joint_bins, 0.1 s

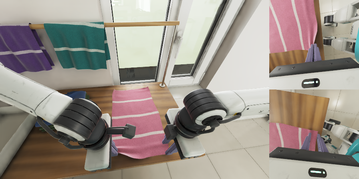R joints 93 44 -97 137 -95 81 -4, 297 -127 37, 3 7 -100, -99 -12 -4, 27. L joints 111 29 -112 139 -93 65 26, 278 77 44, 8 -9 -99, -99 -13 -7, 2. Torso joints 271. Base. Head 0 42. Camera 154 0 467, 74 0 -67, 0 -100 0

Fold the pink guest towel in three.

127 128 127 128 126 127 128 71 128 128 128 128 128 128 128 0 128 128 128 128 128 128
